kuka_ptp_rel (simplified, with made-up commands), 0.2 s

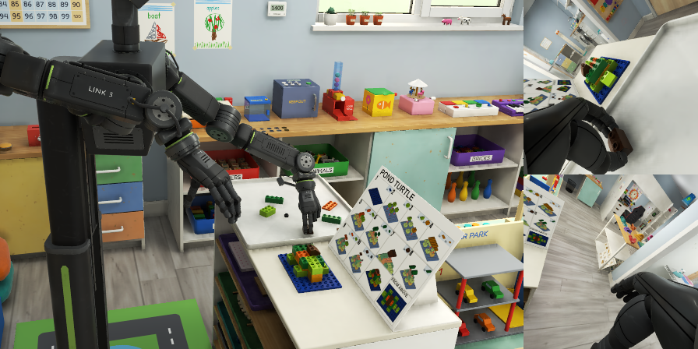R joints 56 139 -60 144 83 -44 46, 277 -442 421, -1 0 -100, 92 -39 -1, 81, tips 13 -10 103, 18 89 104, 3 90 105, -11 90 102, -24 88 86. L joints 42 21 -41 32 87 -62 -107, 562 223 26, 14 0 -99, -7 100 -1, 26, tips 13 -20 104, 20 -59 106, 5 -59 106, -8 -36 47, -18 -35 43. Torso joints 837. Base. Camera 311 -1398 910, 5 92 -40, 100 -4 5

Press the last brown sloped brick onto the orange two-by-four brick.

L: PTP_REL {A1 0.08, A2 -0.11, A3 0.08, A4 -0.41, A5 0.04, A6 -0.02, A7 -0.31}
L: GRIP(11.2)
L: SET_thumb({thumb_x 0.1, thumb_y 3.2, thumb_z 1.1})
L: SET_index({index_x 0.2, index_y -2.1, index_z 0.2})
L: SET_middle({middle_x 0.4, middle_y -2.0, middle_z -0.4})
